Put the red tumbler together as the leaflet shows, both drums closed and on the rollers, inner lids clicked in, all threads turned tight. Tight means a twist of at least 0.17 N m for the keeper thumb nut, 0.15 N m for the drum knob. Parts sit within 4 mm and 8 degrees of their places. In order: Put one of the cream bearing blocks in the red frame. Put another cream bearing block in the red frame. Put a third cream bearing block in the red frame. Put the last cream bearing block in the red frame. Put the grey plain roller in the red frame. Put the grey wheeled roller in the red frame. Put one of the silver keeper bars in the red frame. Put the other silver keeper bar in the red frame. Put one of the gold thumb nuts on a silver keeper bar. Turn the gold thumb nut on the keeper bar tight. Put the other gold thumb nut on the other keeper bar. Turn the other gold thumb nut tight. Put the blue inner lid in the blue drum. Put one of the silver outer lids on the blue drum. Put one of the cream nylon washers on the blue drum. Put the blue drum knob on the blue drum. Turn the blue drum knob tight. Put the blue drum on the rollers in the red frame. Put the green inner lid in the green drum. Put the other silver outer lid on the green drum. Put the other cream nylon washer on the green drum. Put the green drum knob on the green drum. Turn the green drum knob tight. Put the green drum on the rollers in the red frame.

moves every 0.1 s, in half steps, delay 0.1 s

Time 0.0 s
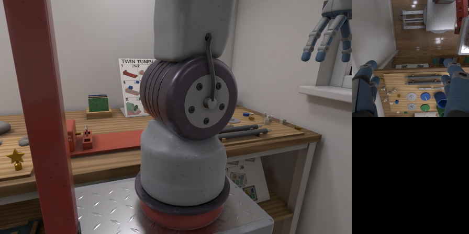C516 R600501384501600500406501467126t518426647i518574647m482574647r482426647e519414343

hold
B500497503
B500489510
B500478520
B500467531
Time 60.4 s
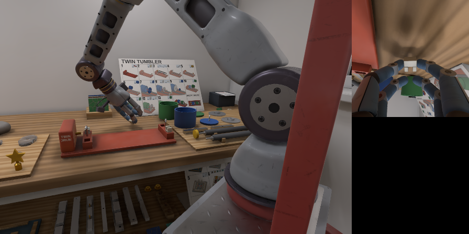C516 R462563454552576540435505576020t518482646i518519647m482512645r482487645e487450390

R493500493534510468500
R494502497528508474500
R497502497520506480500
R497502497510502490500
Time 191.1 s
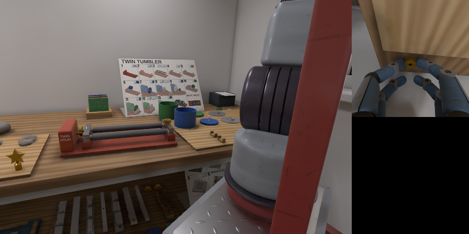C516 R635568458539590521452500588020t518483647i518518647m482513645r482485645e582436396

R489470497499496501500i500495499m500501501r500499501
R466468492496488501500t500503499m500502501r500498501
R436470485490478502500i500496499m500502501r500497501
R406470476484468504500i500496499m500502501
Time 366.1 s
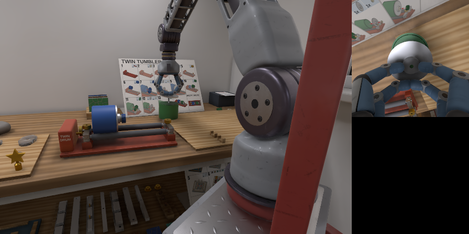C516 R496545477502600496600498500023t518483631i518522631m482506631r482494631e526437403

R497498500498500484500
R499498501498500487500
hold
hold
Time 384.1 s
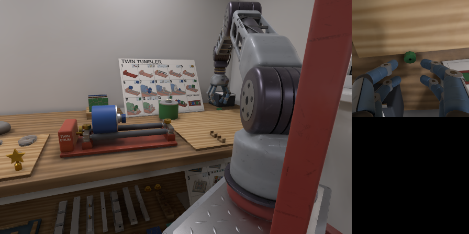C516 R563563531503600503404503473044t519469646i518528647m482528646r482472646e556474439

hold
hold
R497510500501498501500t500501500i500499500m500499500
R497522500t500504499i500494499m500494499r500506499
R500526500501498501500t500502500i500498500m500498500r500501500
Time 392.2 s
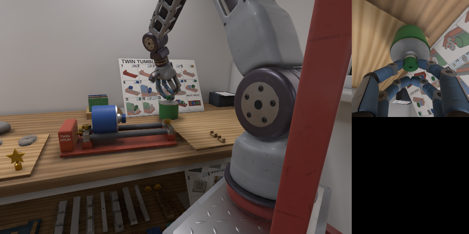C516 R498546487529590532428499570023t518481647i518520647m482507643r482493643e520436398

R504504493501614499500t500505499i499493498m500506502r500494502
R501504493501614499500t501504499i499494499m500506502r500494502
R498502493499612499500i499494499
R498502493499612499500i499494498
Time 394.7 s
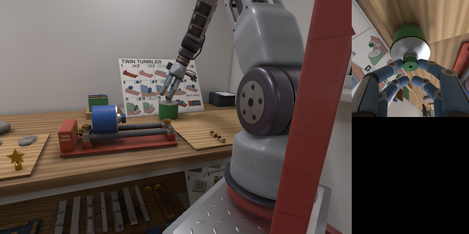C516 R493546485456590496508499400024t519481647i518521647m482510644r482490644e536439409

R499500499500478500500t500499500m500502500r500498500
R500500497500458500500t500499500i500501500m500502500r500498500
R501500496501436499500m500502500r500498500
R503500494501418499500t500495500i500504500m500506501r500494501
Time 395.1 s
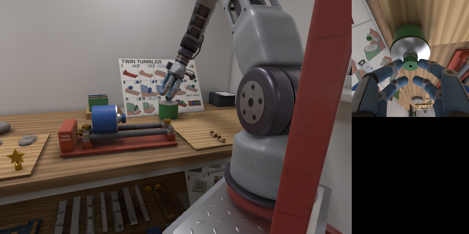C516 R493546484459590486531499405028t519479647i518523647m482512644r482488644e536441412

R501500493500404497500t500494500i500507500m500511502r500489502
R504502493503396497500m500512502r500489502
R506502494506394497500t499498500i500502500m500509502r500491502
R507500496506392497500i500499500m500505501
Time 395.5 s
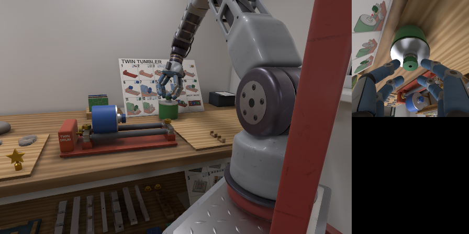C516 R494546482480591465587500450040t519473647i518529647m482523646r482477646e530450420

R508500497507392498500m500503501
R508500497508394500500r500498500
R510500498509394503500
R510502501507392504500
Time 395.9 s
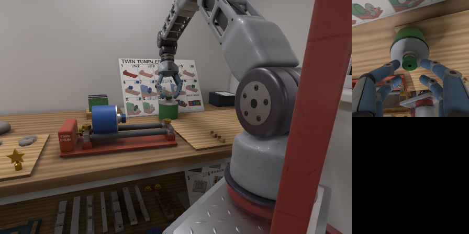C516 R497546481510594466596499528039t518473647i518528647m482526647r482474647e522454420

R510500504509392506500
R507500507509394508500
R507500507504394510500
R507500510502392510500
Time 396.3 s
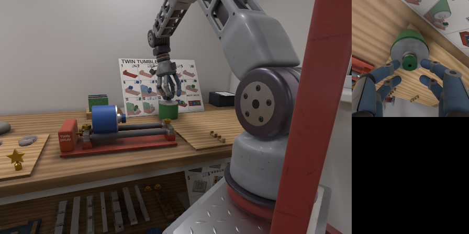C516 R499546483525596487547500588039t518473647i518527647m482527647r482473646e519448413

R503500511500392511500
R500500511500394511500
R500500511497394511500
R497500511496392510500
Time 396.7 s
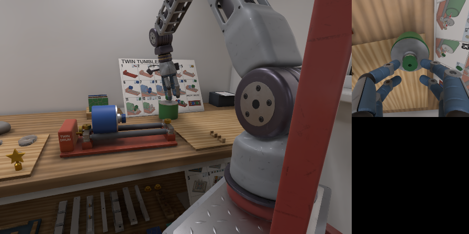C516 R500546486520598507468500595039t518473647i518527647m482527647r482473646e522441406

R493502513494392509500
R492500511492392506500
R489500509490392504500
R486500506492392503500
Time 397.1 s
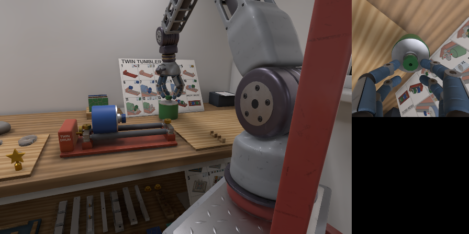C516 R498546489506599512409500542039t518473647i518527647m482527647r482473646e525438404

R486500503493394502500
R486500500494392500500
R486502495496392499500
R487502493496392499500
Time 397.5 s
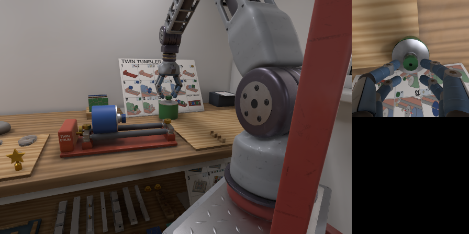C516 R495546489497600508407500464039t518473647i518527647m482527647r482473646e526439406

R487500490497392500500
R490500487500392500500
R494500486500392500500
R496500487500404500500
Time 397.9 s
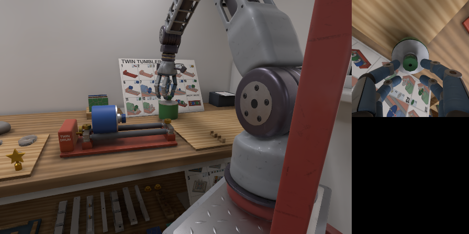C516 R492546486494600503461500408039t518473647i518527647m482527647r482473646e526440406

R498500490500422500500
R500500492500448500500
hold
R500500500500496500500
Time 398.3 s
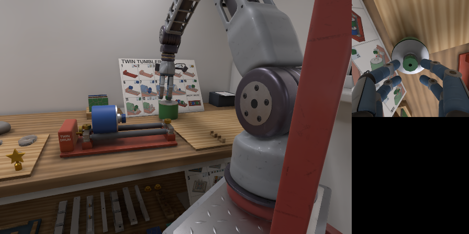C516 R492547484493600500510500401039t518473647i518527647m482527647r482473646e526440407

hold
hold
Rt500505500i500496500m500496500r500503500
Rt500506500i500494500m500495500r500505500
R500500500500502500500t500506500i500494500m500495500
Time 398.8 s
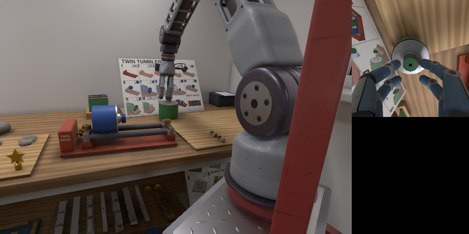C516 R492547484493600500510500401034t518476647i518526647m482525647r482474646e526440407

R500500500500504500500t500505500i500494500m500495500r500505500
R499502501500510500500m500496500r500505500
R500504503500520500500t500502499i500498499m500498499r500501500
R500506506500546500500t500510496i500486495m500488495r500511496
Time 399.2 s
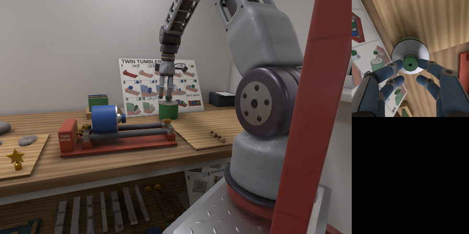C516 R492547485493600500504500400025t518480647i518521647m482519647r482480646e526440407

R502506510500574500500t500517493i500476490m500479491r500520492
R504506513500596500500t500518492i500474489m500479490r500521490
R507504513500610500500t500519493i500474489m500486494r500514494
R510504513500616500500t500516494i500477491m500494498r500506498
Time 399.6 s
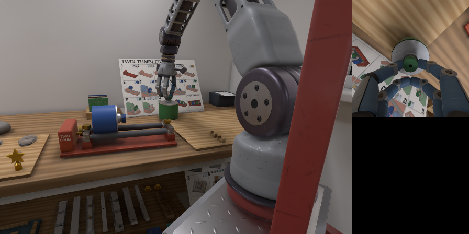C516 R492547487494600504448500414022t518482646i518520646m482505640r482493641e526440407

R513504510500616500500t501514495i500480492m500496499r500504499
R514504508500616500500t501512496i500482494m500498500r500502500
R516504504500616500500t500511497i500485495m500500501r500500501
R517504500500618500500t500509497i500487496m500502501r500498501
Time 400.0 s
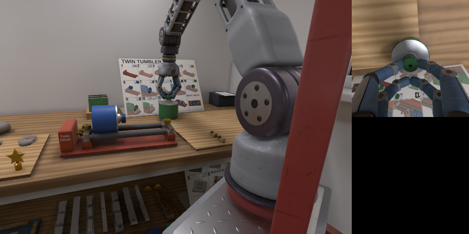C516 R495547489499600507401500484022t519481646i518520646m482506642r482492642e526440407

R517504497500618500500t500508498i500489497m500504502r500496501
R514504494501616499500t500506498i500492498m500506502r500495501
R514504491501616499500t500505499i500493499m500507503r500494502
R511504489500616500500t500505499i500495499r500495502
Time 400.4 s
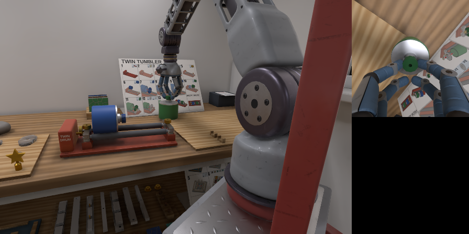C516 R499547488505600505424500565023t518481647i518520646m482510644r482488644e526440407

R508504486500616500500t500507498i500492498m500501500r500499500
R504504484500616497500m500499499
R501504484500616497500
R498504484500618500500i500491498
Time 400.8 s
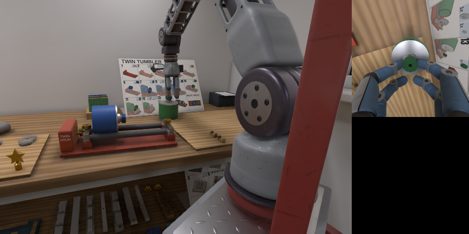C516 R500547485507600500501500600023t518481647i518520646m482512644r482486644e526440407

R496504484500618500500t500509497i500489497m500497499r500502499
R491504486500616500500i500488497r500503499
R489504489499616499500m500497499
R487504490499616499500
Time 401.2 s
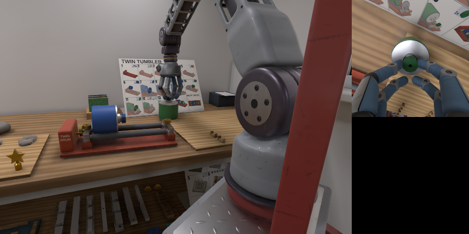C516 R499547481504600495577500564023t518481647i518520647m482510644r482488643e526440407

R486504495499616499500i500490497m500501500r500500501
R484504499500618500500t500508498i500491498r500498501
R484504502500618500500t500507498i500492498m500503501r500497501
R484502504499616499500t500506498i500493498m500503501r500497501
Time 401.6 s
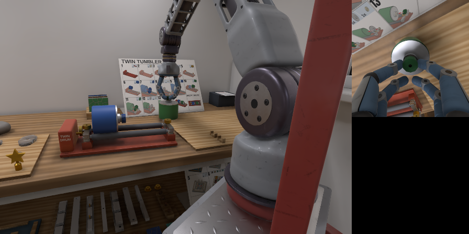C516 R495547481498600494598501482023t518481647i518520647m482510644r482488644e526440407

R487502507499612499500i500494498m500503501r500497501
R490500507500594500500
R493498507500572500500t500507498i500491498m500499500r500501500
R496498504500540500500t500509497i500488496m500496499r500505498
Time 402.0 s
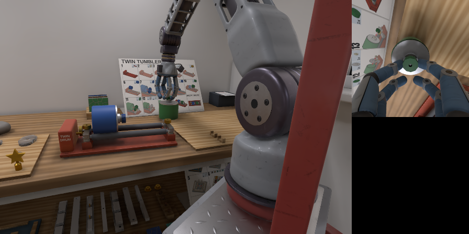C516 R493547482494600496560500420024t518481647i518520647m482513644r482485645e526440407

Rt500510497i500486496m500494498r500506498
R500500500500502500500t501509497i500487496m500497499r500503499
Rt501507497i500489496m500501500r500499500
Rt500506498i500492497m500504501r500496501
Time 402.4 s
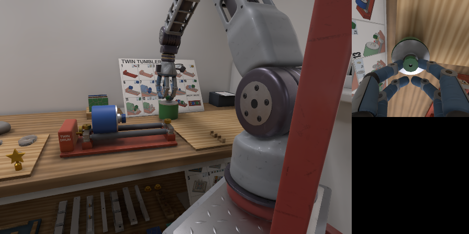C516 R492547482494600497550500413023t518481647i518520647m482509643r482490643e526440407

Rt500504499i500494498
R500498500500498500500t500502500i500498500m500499500r500501500
R500498500500496500500t500501500i500500501
R501500499500484500500t500500499i500501500r500502499
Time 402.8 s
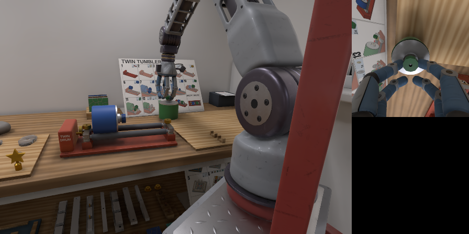C516 R492547482494600496551500414025t518480647i518521647m482511644r482487644e526440407

R503500497500468500500t500499500m500500499r500500499
R504500493500446500500i500501499m500501500r500499500
R508500491500424500500t500497500i500503499m500504500r500496500
R511500491500406500500t500494500i500506500m500511502r500490502
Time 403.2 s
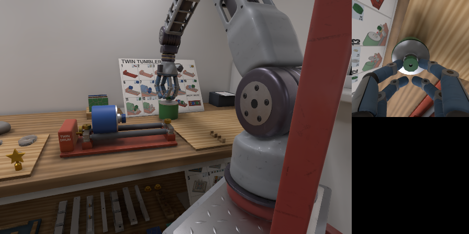C516 R493547481496600495575500434028t518479647i518523647m482510643r482488643e526440407

R514500494499396501500t500493500i500506500m500514503r500488503
R514500497499390501500t500496500i500503500m500512503r500489503
R517500500500388500500i500500499m500508502
R514500503500388500500i500499500r500496501
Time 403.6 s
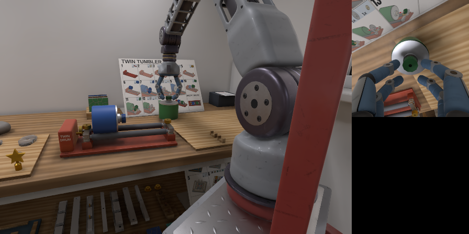C516 R496547480500600493600500506040t518473647i518528647m482524646r482476646e526440407

R514500505500388500500i500499500r500498500
R513500510500388500500
R511498511500388500500m500501500
R507500513499388501500
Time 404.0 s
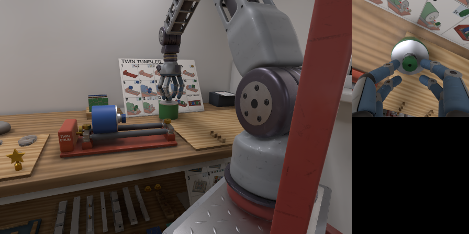C516 R499547482506600496562500578039t518473647i518527647m482526647r482474646e526440407

R506500514499388501500
R503500517500390500500
R499500516500390500500
R495500514500388500500
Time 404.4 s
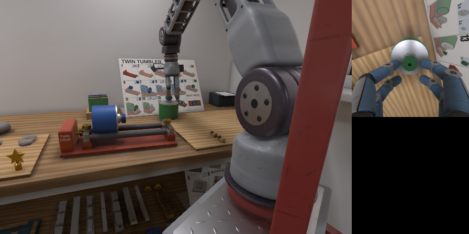C516 R500547485507600501484500599039t518473647i518527647m482527647r482473646e526440407

R492500514500388500500
R489498511500388500500
R487500510499388501500
R485500507499388501500
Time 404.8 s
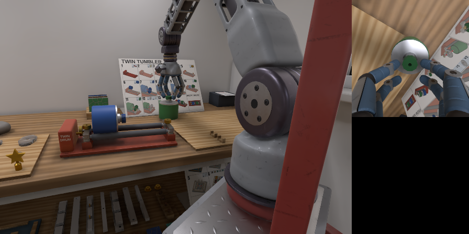C516 R498547488504600506416500554039t518473647i518527647m482527647r482473646e526440407

R484500504500388500500
R484498499501388501500
R484500496500388500500
R486500495500388500500
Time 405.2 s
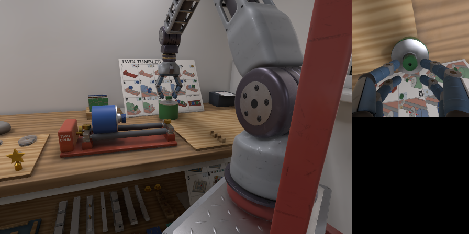C516 R495547489498600507404500473039t518473647i518527647m482527647r482473646e526440407

R487500490499388501500
R490500487499388501500
R491500486500392500500
R496500487500410500500
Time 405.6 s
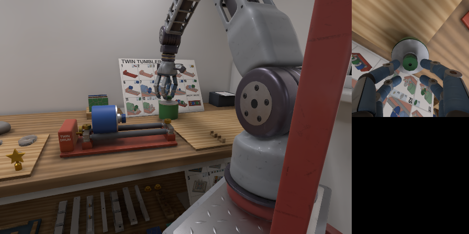C516 R492547487494600503455500411039t518473647i518527647m482527647r482473646e526440407

R498500490500432500500
R499502496500462500500
hold
R500500500
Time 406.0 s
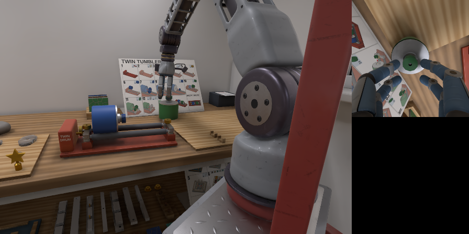C516 R491547485493600500496500400038t518473647i518527647m482527647r482473646e526440407

hold
Rt500503500i500498500m500498500r500501500
Rt500506500i500495500m500495500r500505500
Rt500506500m500495500
R501500501500502500500t500506500i500495500m500495500r500505500
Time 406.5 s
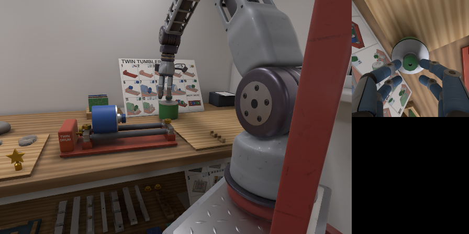C516 R491547485493600500495500400032t518477647i518524647m482524647r482476646e526440407

R501500501500504500500i500495500m500495500r500505500
R501502501500510500500t500503499i500497499m500497499r500502499
R500504503500520500500t500511496i500486495m500486495r500513495
R500506506500546500500t500518492i500476489m500477489r500523490
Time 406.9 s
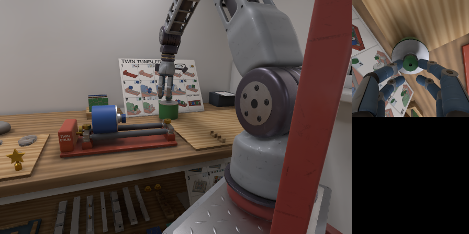C516 R492547485493600501490500401025t518480647i518521646m482519646r482481646e526440407

R503506508500572500500t500519491i500474488m500477489r500523489
R506506511500592500500t500519492i500474489m500486494r500514494
R509504511500606500500t500517494i500477492m500492498r500508498
R511504511500612500500t500516494i500479492m500494498r500507498
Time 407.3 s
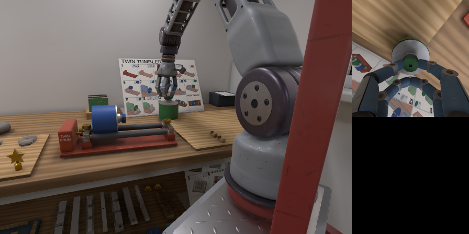C516 R493547487495600504438500422022t518482646i518520645m482505641r482494641e526440407

R514504508500614500500t500514495i500480493m500495498r500505498
R514504505500614500500t500512496i500484495m500498499r500502499
R516504501500612500500t500509497i500487497m500502501r500499501
R516504498501612499500t500508498i500490498m500504502r500497502
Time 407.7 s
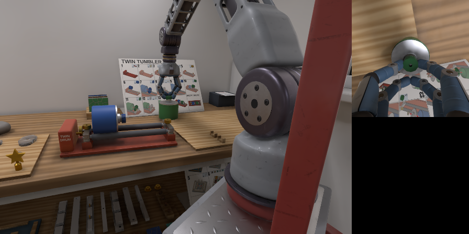C516 R496547489499600507400500495022t518482646i518520646m482506642r482493642e526440407

R516504496501614499500t500507498i500491498m500504502r500496502
R515506493500614500500t500506498i500493498m500505501r500495501
R513506490500612500500t500505499i500494499m500505502r500494502
R510504487501612499500t500504499i500495499m500505501r500495501
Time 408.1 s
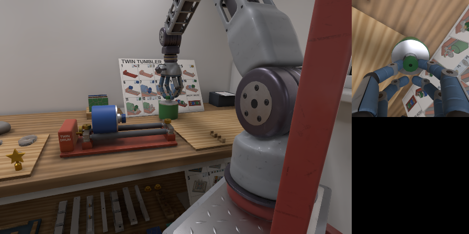C516 R499548487504600505430500571023t518481647i518521646m482511644r482489644e526440407

R505504486501614499500t500505498i500493498m500501500r500499500
R504504484499614499500t500507498i500491498m500498499r500502499
R501504484499612499500t501509497i500489497m500495498r500505498
R498504484501612499500t501512496i500484495m500491497r500509497
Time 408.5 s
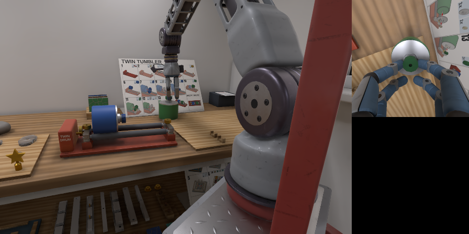C516 R500548484507600499506500600023t518481647i518520646m482512644r482487644e526440407

R494504486501614499500t500513496m500492497r500508497
R490504487500614500500t500512496m500495498r500505498
R489504489499614499500t500509497i499488496m500501500r500499500
R487504490499614499500t500507498i499491498m500504502r500496502
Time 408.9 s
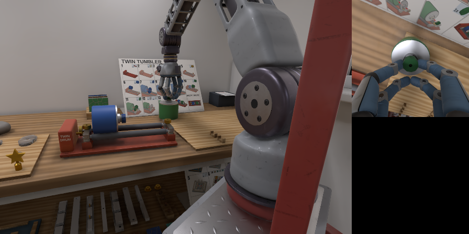C516 R499548481504600495579500562023t518482646i518520646m482506642r482493642e526440407

R486504495500612500500t500506498i499493498m500506502r500494502
R486504497500612500500t500505499i499494499m500506502r500494502
R484504502499614499500t500504499i499495499m500505502r500495502
R484502504499614499500t500506498i499493498m500501500r500499500
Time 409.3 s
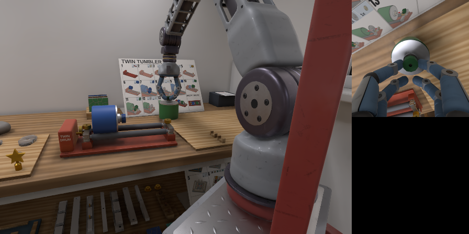C516 R495548480499600494598500483024t518481647i518520646m482512644r482487644e526440407

R487502507500610500500t500508497i499490497m500497499r500503499
R490500507500592500500i499490497
R493498507500568500500t500509497i499488496m500495498r500504498
R496498504500538500500r500504499
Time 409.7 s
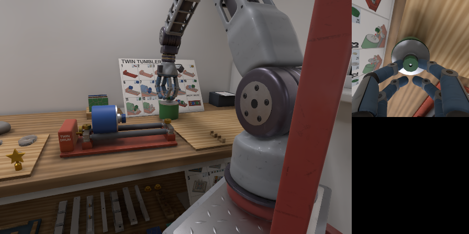C516 R493548482495600496561500421023t518481646i518521646m482511644r482489644e526440407

Rm500498499r500502499
Ri499489497m500500501r500500501
Rt500507498i499490497m500502501r500498501
Rt500505499i499493498
Rt500502500i500497500m500500499r500500499
R500498500500496500500t500500499i500500499m500499499r500501499
